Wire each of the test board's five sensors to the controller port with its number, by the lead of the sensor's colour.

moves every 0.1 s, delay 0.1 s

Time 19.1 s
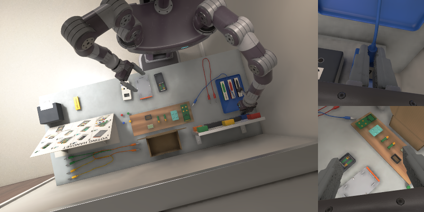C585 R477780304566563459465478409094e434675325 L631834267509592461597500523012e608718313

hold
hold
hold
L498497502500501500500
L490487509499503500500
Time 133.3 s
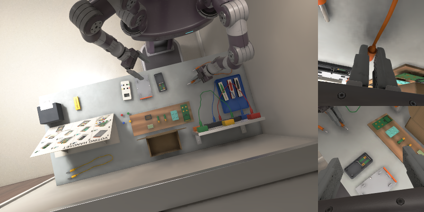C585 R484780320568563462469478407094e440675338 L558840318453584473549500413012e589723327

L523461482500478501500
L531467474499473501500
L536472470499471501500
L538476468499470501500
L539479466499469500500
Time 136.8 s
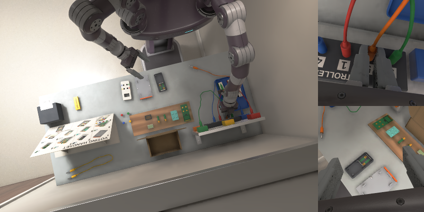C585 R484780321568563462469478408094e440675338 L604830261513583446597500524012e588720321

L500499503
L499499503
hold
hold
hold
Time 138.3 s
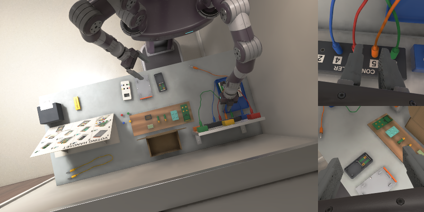C585 R484780320568563462469478407094e440675339 L599824274499582442600499497026e593711326

L483503537501533501500
L483504537501533500500
L483503538501532500500
L482503539501532500500
L482503539501533500500
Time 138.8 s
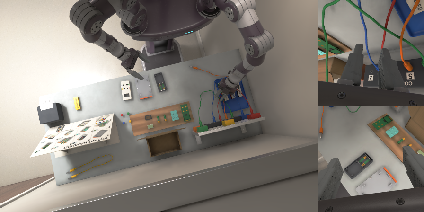C585 R484780320568563462469478407094e440675338 L591826291470583452585500447026e601710330

L483503539501533500500
L484503539501533500500
L484503539501533500500
L484503540501533500500
L485503540500533499500
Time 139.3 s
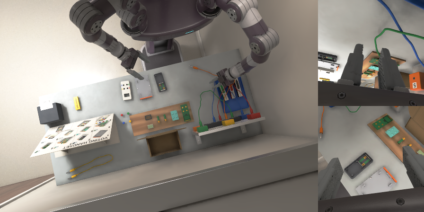C585 R484780320568563462469478407094e440675338 L582827313448583481534500406026e607711332

L485503540500533499500
L484503541501533499500
L484504541501532499500
L486507540500528500500
L487508537500522500500
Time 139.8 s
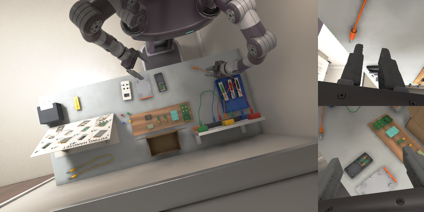C585 R484780320568563462469478407094e440675338 L574830334447584512478500402026e604713330

L492506524500513500500
hold
hold
hold
L490513503500499499500
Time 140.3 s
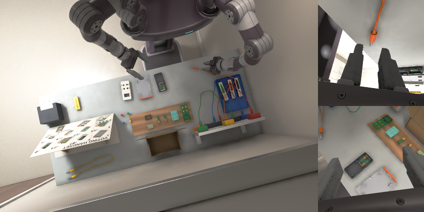C585 R484780320568563462469478407094e440675338 L572832340448584518467500406026e603714329

L481526505500498499500
L479531505500498500500
L482528504500498500500
L487522504
L492515503
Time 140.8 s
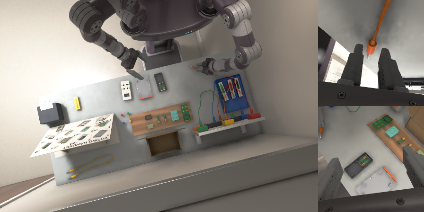C585 R484780320568563462469478407094e440675338 L563846342448584517470501405026e596728327

hold
hold
hold
L500500501500500500474
hold
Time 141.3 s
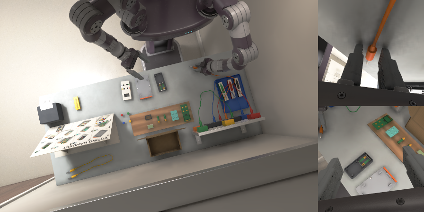C585 R484780320568563462469478407094e440675338 L562847342448584517470501405013e595730327

hold
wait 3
L500500501500500500510
L500500501500500500509
hold
hold
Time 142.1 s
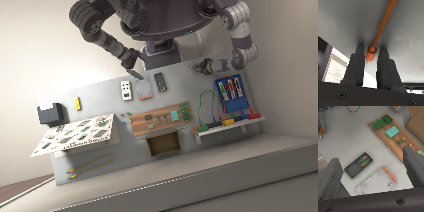C585 R484780320568563462469478407094e440675338 L562848342448584517470501405021e595730327

L500498501500500502500
L499497501501500507500
L499498501502500511500
L500499501503500512500
L500499501503500509500
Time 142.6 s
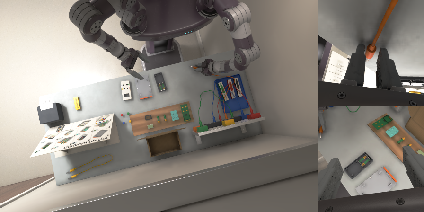C585 R484780320568563462469478408094e440675338 L562847342438576519470500405021e600734328

hold
hold
hold
L500499501500500500479
hold
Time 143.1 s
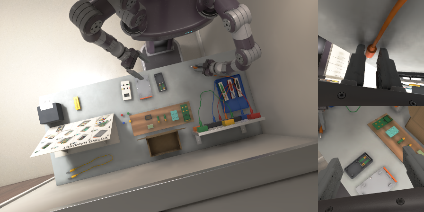C585 R484780320568563462469478407094e440675338 L562847342435573521470500405012e601736328

L500500501
hold
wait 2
L494480495500488500500
L489460488500476500500
L487452484499471501500
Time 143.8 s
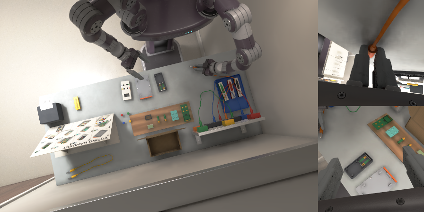C585 R484780320568563462469478407094e440675338 L561844341434573516476500403012e602733329

L485455482499469501500
L484464476500467501500
L483475471500466502500
L483486468499465502500
L484494466499465501500
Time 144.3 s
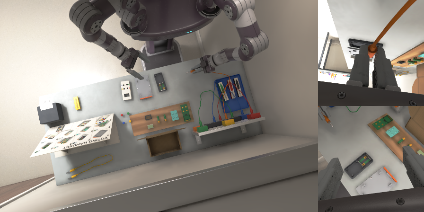C585 R484780320568563462469478408094e440675338 L552823328437573474539501408012e594714331

L485497465499465500500
L486497465499465500500
L488498466499465500500
L492501466499464500500
L498505466499464500500
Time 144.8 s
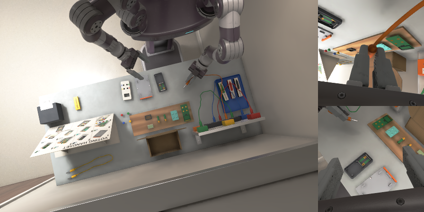C585 R484780320568563462469478407094e440675338 L545822311461573444583501443012e571714326

L504508466499465499500
L508510465499465499500
L509511465499465500500
L511513464499471500500
L513514463500479500500
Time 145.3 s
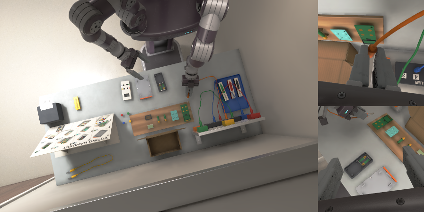C585 R484780320568563462469478408094e440675338 L547828290506572431600500509012e542719325

L515515464500488500500
L515513469500495500500
L510507482
hold
L500499500
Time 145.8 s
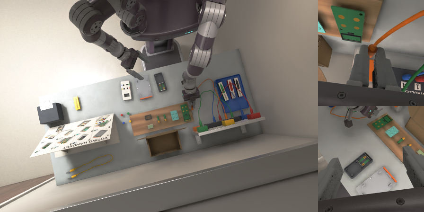C585 R484780320568563462469478407094e440675339 L553835275517572433597500524012e546724322

hold
L501499498
L506497483
L510495468499500501500
L509496468
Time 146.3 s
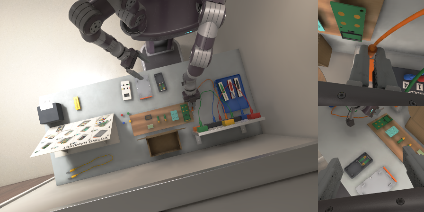C585 R484780320568563462469478408094e440675338 L554834272517572433597499524012e547725321

L507498478
L505498485500500500500
L504498487
L503499488
L504498488
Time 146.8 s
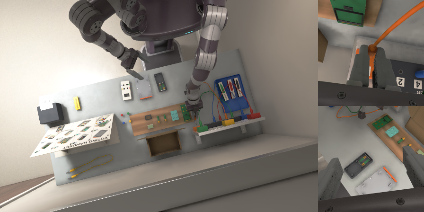C585 R484780320568563462469478408094e440675339 L557834258516572432597500524012e551727319

L505499488
L505498485
L504498487
L505496483
L505498484
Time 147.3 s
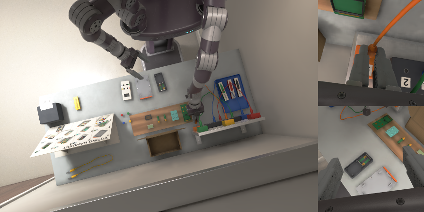C585 R484780321568563462469478408094e440675338 L559833253516573433597500524012e553728318

L506497481
L506497479
L505498482
L504498487
L504498488
